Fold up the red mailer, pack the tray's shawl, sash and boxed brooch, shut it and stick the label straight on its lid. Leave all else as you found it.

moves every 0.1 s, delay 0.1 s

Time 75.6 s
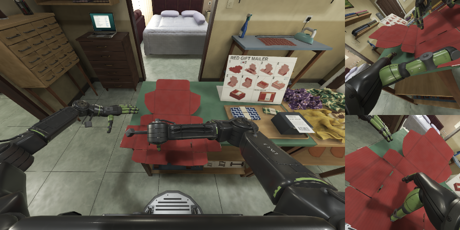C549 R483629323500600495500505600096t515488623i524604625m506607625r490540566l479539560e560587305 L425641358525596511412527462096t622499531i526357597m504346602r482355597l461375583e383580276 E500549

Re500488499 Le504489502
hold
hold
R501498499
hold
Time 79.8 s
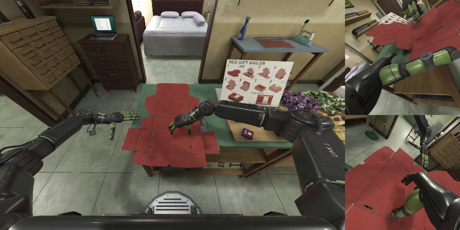C549 R509639335499600500400499508085t515497624i524597625m506597625r490540566l479539559e596572297 L424654356525596512412528461096t622499531i526357597m504346602r482355597l461375583e385587275 E500549

R499523497
R500517499
R501509499
R501502499
R501500503500499500500
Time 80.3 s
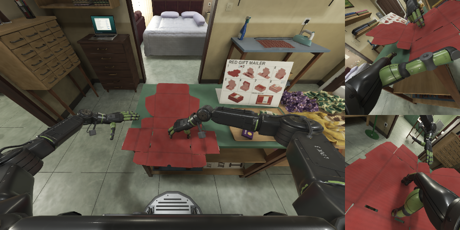C549 R509646335499600500400499508085t515497624i524597625m506596625r490540566l479539559e595577297 L424654356525596512412528461096t622499531i526357597m504346602r482355597l461375583e385587275 E500549

R500500507500498500500
R500500509500498500500e493499505
R500500508500498500500
R501500509500498500500
R501500508500498500500
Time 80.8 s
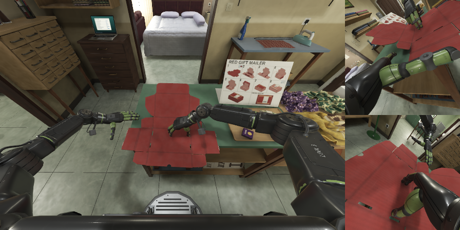C549 R508646339498600500400498504085t516497624i524597625m507597625r490540566l479539559e592577299 L424654356525596512412528461096t622499531i526357597m504346602r482355597l461375583e385587275 E500549

R501500505t498500501m499501501
hold
hold
Ri500499500
R501500502501499499500t500505501i500497501m500497500r500500499l500500499
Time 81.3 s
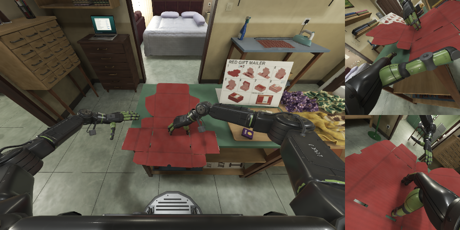C549 R508646341498600500400498503085t515496625i524596625m506597626r490540566l479539559e591577299 L424654356525596512412528461096t622499531i526357597m504346602r482355597l461375583e385587275 E500549

R502500512501494499500t500510501i500495501m500495500r500500497l500500497
R502499521500489499500t500513501i500494501m500493500l501500497
R501499519500492500500r500500497
R500499514500497501500t498505500i500499500m500499500r500500497l501501498
R501499511t497489498i500506499m500506500r500500502l500500503 L501498499
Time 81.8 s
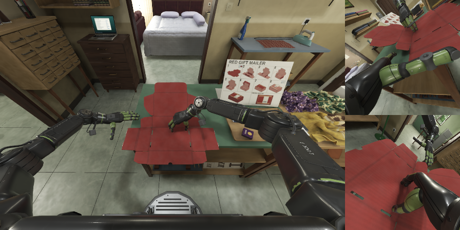C549 R509646348499600500400499492068t517507626i524590626m506590626r490540562l479539556e584578302 L424654356525596512412528461096t622499531i526357597m504346602r482355597l461375583e385587275 E500549

R501500509t497486498r500500502
R501499506t498486497i500505499
R500498500501501500500t500497499r500500502
R500493488501506500500t500502500
R500488476500511500500e524487493
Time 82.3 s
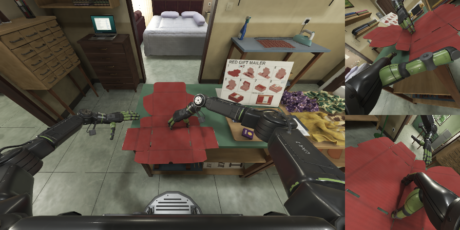C549 R508645349499600500400499496087t515495624i524597625m506596626r491540565l479539559e585578302 L424654356525596511412528461096t622499531i526357597m504346602r482355597l461375583e385587274 E500549

R500489470500509500500e524487492
R500495470e517493493
R500499480e509498496
hold
hold
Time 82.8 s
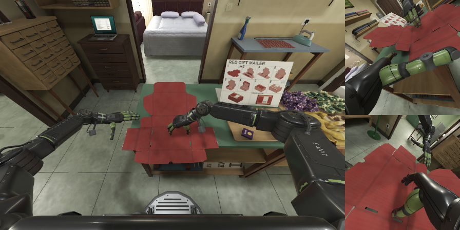C549 R508643339499600501400499504085t514496624i524597625m506596626r491540566l479539559e593574299 L424654356525596512412528461096t622499531i526357597m504346602r482355597l461375583e385587275 E500549

hold
R500499499500499500500
R499500499500498500500
R499504500500498500500
R500509500
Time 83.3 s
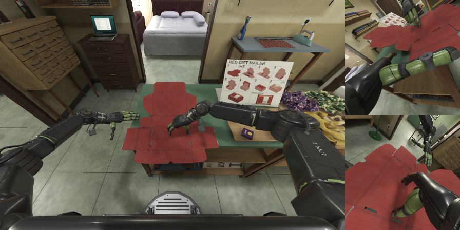C549 R507643339499600500400499502085t514496624i524597625m506596626r491540566l479539559e592575300 L424653356525596512412528461096t622499531i526357597m504346602r482355597l461375583e385587275 E500549

R501511499
R501511499
hold
R503506498
Rt501501500m499502500
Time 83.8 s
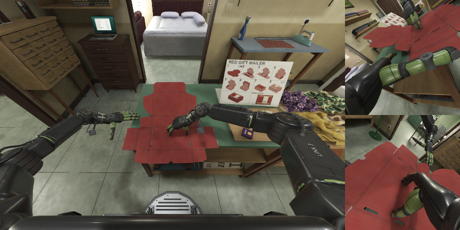C549 R507646340498600501400498502085t514496624i524597625m507595625r491540566l479539559e591577300 L424654356525596512412528461096t622499531i526357597m504346602r482355597l461375583e385587275 E500549

hold
Rm499503500
R503508499499500500500t501502501m499503501
R502509499
R503510498t501502501
Rt501503501
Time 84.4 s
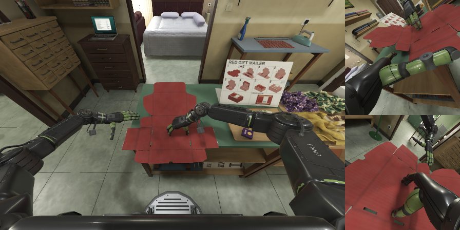C549 R507646340499600501400499501086t515495624i524597625m506596625r491540566l479539559e590577300 L424654356525596512412528461096t622499531i526357597m504346602r482355597l461375583e385587276 E500549

Rm499504501
hold
Rt501504500 L500500499
L497508497500497500500
Rm499504501 L496515495500494500500
Rt500504501 L507511496500495500500
Rm499504502 L520502498
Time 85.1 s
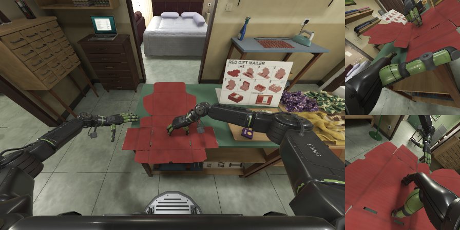C549 R507646340498600501400498501086t515496624i524597625m506596625r491540566l479539559e590577300 L424658355525596513415528456096t622499531i526357597m504346602r482355597l461375583e385589273 E500549

L527497499e500498501
Rt500505501 L526494497e498494501
Rm499505501 L517484490501499503500
L509473482502498507500
L512467480501500510500i501499499
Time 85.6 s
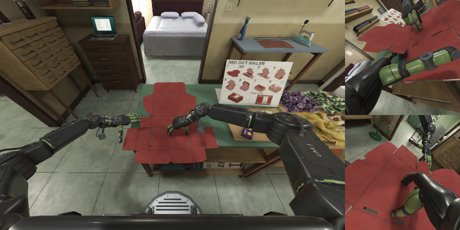C549 R507647340498600500400498501085t515496624i524597625m507596626r491540566l479539559e590578300 L434652351519597515414524455096t622499531i526357597m504346602r482355597l461375583e380584270 E500549

L518468483499502512500i502499499
Rm499505500 L519475490498502512500
L517483495498501511500i503498497
Rt500505500 L516487497499501510500
Rm499505500 L515487498499501510500i502498497
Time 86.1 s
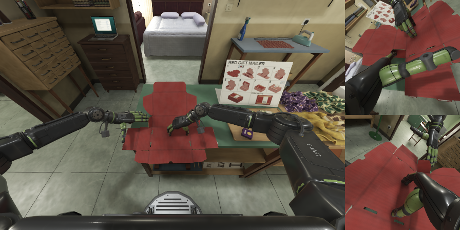C549 R507647340498600500400498501085t515496624i524597625m507597625r491540566l479539559e590578300 L442641346499599513410504457096t622499531i528356596m504346602r482355597l461375583e377573273 E500549

L514488500499501510500i501498498
L515490501499502510500i499500500m502499499
Rt500506501 L515492502498502510500i498501502m503498498
L516493503498502510500i498502502m503498497
Rm498505501 L520495506497501512500
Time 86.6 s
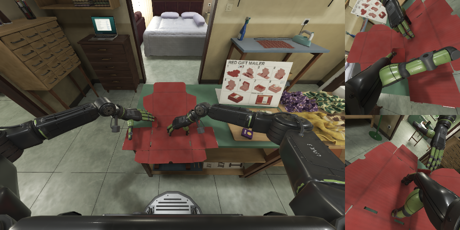C549 R507647340499600500400499502085t515496624i524597625m506597625r491540566l479539559e590578300 L449636347481597511410486460096t622499531i527356596m505346602r482355597l461375583e383571282 E500549

Rt500506502 L523497509497501513500m501499497e527496532
L521501511498501511500m499499498e526497528
L515504510499501507500m498499500e520499519
Rm499503501 L507504505m496504505
L502500502500501501500m496504506
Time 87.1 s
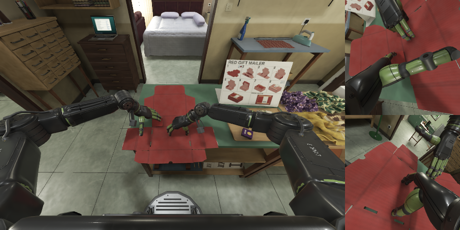C549 R507647340499600500400499501086t515497625i524597625m506599625r491540566l479539559e590577300 L457636351465593508412471462096t622499531i527357596m504346601r482355597l461375583e393570294 E500549

Lm497505506
Rm500502501 L499499498500499499500m500503504
Rt499505500 L496498491498496496500m502501500
Rm500501501 L493497482496494492500m505495494
L491495478495492489500m506495494
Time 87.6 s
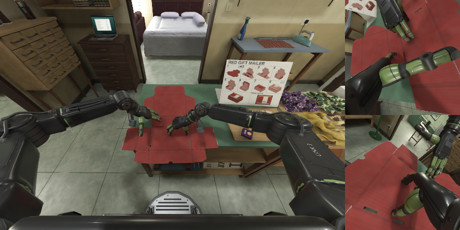C549 R507647340498600500400498502086t516497624i524597625m506599625r491540566l479539559e590577300 L455635347471595504413475459096t622499531i527357596m504350606r482355597l461375583e390570290 E500549

L491495476495492489500m506495494
Rm500500501 L491495477495492489500m502495494
L490497478496493489500m498497495
L480497483500499488500m496499498
Rm500500501 L468497486504504487500
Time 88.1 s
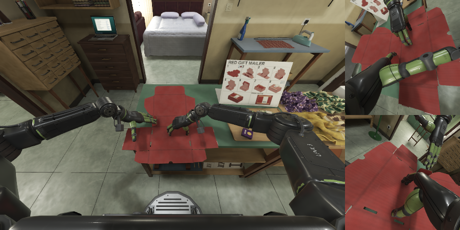C549 R507647340498600501400498502086t516496624i524597625m506598625r491540566l479539559e590578300 L449634335492600496414491450096t622499531i527357596m506345601r482355597l461375583e378570276 E500549

Rt498506501 L462497488507507486500m498498497
Rm500499500 L464499487507507486500
Rt498507501 L474505479506506488500
L486511470505505489500
Rm500499501 L493515465505505490500
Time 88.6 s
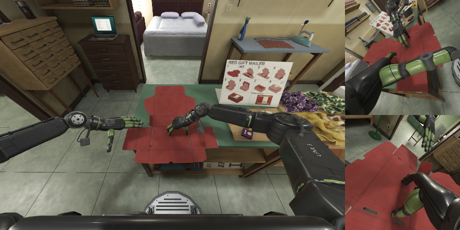C549 R507647340499600501400499502087t515496624i524597625m506598625r491540566l479539559e591578300 L435635325516598507410517460096t622499531i527357596m504346601r482355597l461375583e369567255 E500549

L493516464504505490500
Rt498508501 L493515464504505490500
L496515465504505491500
Rt498508501 L511516465503503493500
Rt498509501m500498501 L528516466502500495500
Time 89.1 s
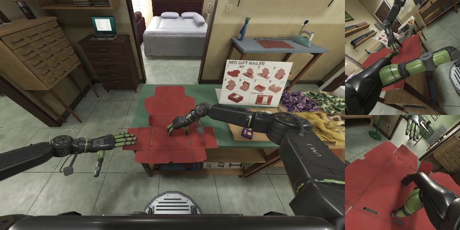C549 R507647340499600501400499502086t515496624i524597625m506598625r491540566l479539559e591578301 L434644306533594512412535469096t622499531i527357596m504346601r482355597l461375583e366564244 E500549

L537517465502499496500
L537517465502499496500
L534515467501500496500
Rm501497502 L532514469501500496500
L533515469502499496500
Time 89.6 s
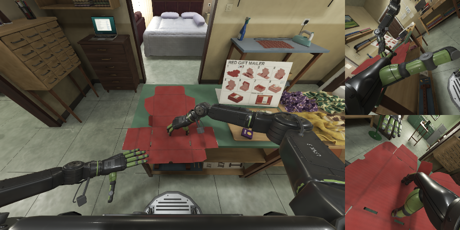C549 R507647340499600501400499502086t515496624i524597625m506598625r491540566l479539559e590578301 L453652288540590515415543468096t622499531i527357596m504346601r482355597l461375583e367572240 E500549

Rt499509502m501496502 L535517466502499496500e511536473
L534519473501500496500e515539475
L532522486501500496500e518540483
Rt498509501 L529525495501500497500e521540490
L529526497500500498500e523538491
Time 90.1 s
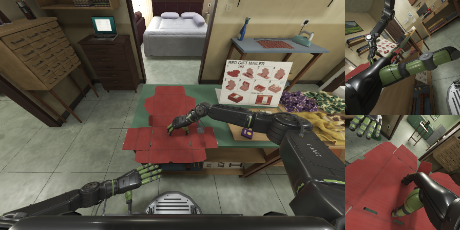C549 R507647341498600501400498502086t515496625i524597625m506598626r491540566l479539559e590578301 L470663277546587519419550469096t622499531i527357596m504346601r482355597l461375583e375593229 E500549

Rm501496500 L529525497500500497500e525536490
L529525498501500497500e527534491
Rt498510500 L526518505
L525508517
Rm501495501 L523501525500500500500
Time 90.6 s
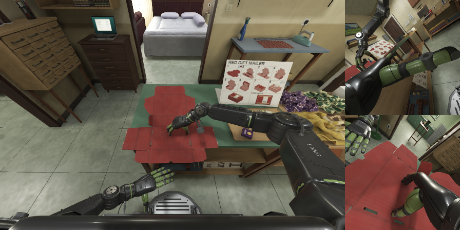C549 R507647341499600501400499502086t515496624i524597625m506598625r491540566l479539559e590577301 L485673280549585520421553469096t622499531i527357596m504346601r482355597l461375583e387608230 E500549

Rt499510501 L522499527
Rm501494501 L519493519
L514483507
Rt498511502m500493501 L510477499
L510474497
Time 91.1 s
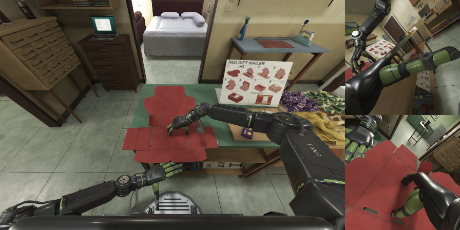C549 R507647340498600501400498502086t515496624i524597625m507598625r491540566l479539559e590577300 L494668286549585520421553469096t622499531i527357596m504346601r482356599l461375583e388608244 E500549

L509472503500499501500r500498498
L506469511499497502500l498497495e492478539
Rt499512501 L503471519498496505500l497497496e495473546
L500475524497496509500l495497496e499468552
Rt500513501m500493501 L498480525497496511500r500501501l494498496e504467551
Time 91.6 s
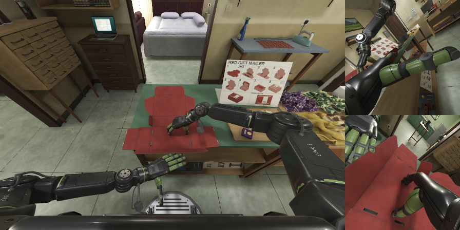C549 R507647341499600501400499502086t514496624i524597625m506597625r491540566l479539559e590577301 L496655292542589518419545462096t622499531i527357596m504345601r482354597l462380589e385596267 E500549

L499487523496495510500l493498496e509468549
L500491522495494509500l492498496e517463553
Rm501493501 L496494522496494509500l492498495e521454553
L490496520496495508500l493497494e520449545
Rt501512502 L486497518496496508500l495496493e521447538
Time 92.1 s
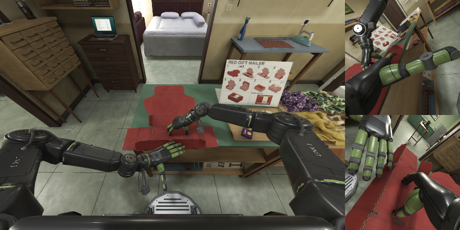C549 R507647340498600501400498502085t514497624i524597625m506598625r491540566l479539559e590578300 L493650302525596514416529453096t622499531i527357596m504345601r482355598l457378584e393575292 E500549

L485498516495496508500l499497496e524449532
L488498512496497506500l504501503e521461522
Rm500493501 L493500507r494501501l507502504e510480510
L496502499500500499500r490502502e496502497
Rt501511501m500492501 L496503491503502494500r489504504e483518485
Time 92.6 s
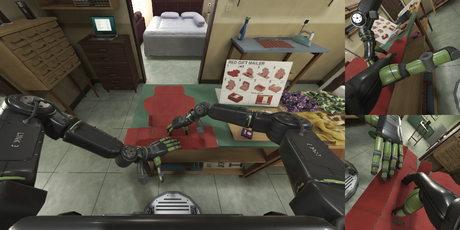C549 R507646340499600501400499502085t514497625i524597625m507597625r491540566l479539559e590577301 L488650305518598511415521451096t622499531i527357596m504345601r484354596l461377584e399560300 E500549

L496504486504503491500r489505505l500500501e474528475
L495505484504503491500m500498497r492506506e470530469
Rt501511501 L495504488503503494500r497505505
L498502494501501497500r504503503
Lr510500500
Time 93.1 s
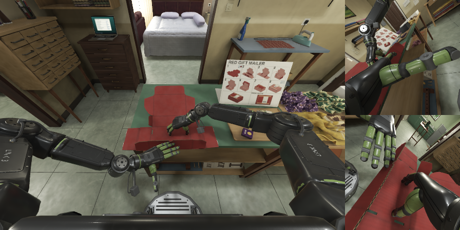C549 R507646341498600501400498502085t514497624i524597625m506596625r491540566l479539559e590577301 L487651299531594517416535458096t622499531i527357596m504346602r477359602l462377585e389571289 E500549

Lr511496496l498500500
L500501501r504496496l496500498
L496502498500502498500r498497497l493498496
Rm500493501 L489503493502506494500r496499499l492499496
L486504491502507493500l493498496
